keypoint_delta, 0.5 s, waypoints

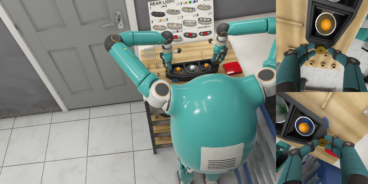R 331 1131 1049, -1 100 0, 76 1 64, 13, tips 0 -16 144, 12 14 146, -12 13 146. L 38 1130 1028, 0 100 -1, 23 -1 -97, 35, tips 0 26 145, 12 -26 147, -12 -25 146. Base. Camera 2099, -10 79 61, 99 12 0

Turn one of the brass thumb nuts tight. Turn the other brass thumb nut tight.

R501499501509500508490500491t500531483i500476488m500478490 L500498500503499496496500503t500501500i500499500m500500500 B500500500
